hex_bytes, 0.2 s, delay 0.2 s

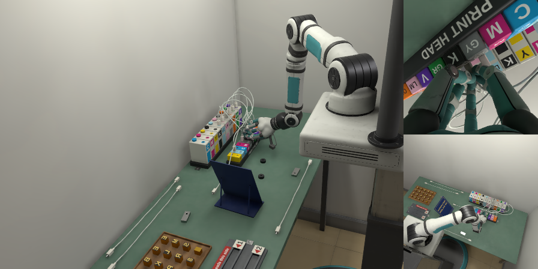R 128 896 1618, -78 47 41, -43 -88 19, 3, tips 0 2 136, 13 0 148, 9 10 145, -7 10 145, -10 0 151. Base. Camera 1775, -5 48 88, 99 10 0

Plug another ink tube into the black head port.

7FC80C80281680B801EDE8008008007F580F7ED7F77F47F780080080080B8077F0800800800
